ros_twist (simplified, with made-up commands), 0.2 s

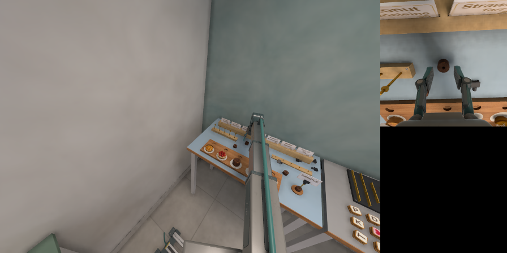R 855 -201 47, 0 0 -100, -51 -86 0, 46. Base. Camera 40 181 795, 78 10 -62, 13 -99 0

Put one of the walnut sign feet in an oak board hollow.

twist: {linear: {x: -0.001, y: 0.000, z: -0.065}, angular: {x: 0.00, y: 0.00, z: 0.00}}
gripper: {position: 0.046}
cmd_vel: {linear: {x: 0.000, y: 0.000}, angular: {z: 0.00}}
